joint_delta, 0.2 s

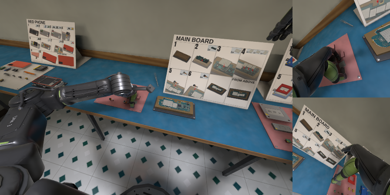R joints 113 43 -67 81 -102 101 -144, 533 -254 326, 0 0 -100, 100 0 0, 96, tips 15 -12 123, 21 106 124, 4 106 125, -13 107 122, -28 104 102. L joints 70 50 -72 120 44 -90 76, 484 198 2, 0 0 -100, -98 -21 0, 14, tips 17 -27 106, 18 -67 108, 6 -44 74, -10 -40 66, -21 -39 60. Torso joints 229. Base. Head 16 44. Camera 101 22 442, 69 20 -70, 27 -96 0

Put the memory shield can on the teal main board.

L495500498499494504502499t500500500i500500500m500500500l500500500 B500500500
